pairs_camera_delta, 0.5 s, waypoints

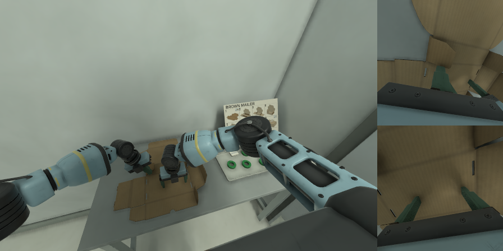R -70 286 633, 0 79 61, 97 -16 20, 100. L -202 238 649, 34 69 64, 90 -43 -3, 0. Base. Head -15 37. Camera 627, 0 -79 -61

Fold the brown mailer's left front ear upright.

R: position x=+0 y=+6 z=+5 rotation rx=+0.1 ry=-0.1 rz=-0.1 grip=-1 | L: position x=-38 y=+57 z=-86 rotation rx=-2.8 ry=-5.9 rz=+7.7 grip=+1 | base forward=+0 left=+0 turn_left=+0.0 | head pan=+0.1 tilt=+0.0
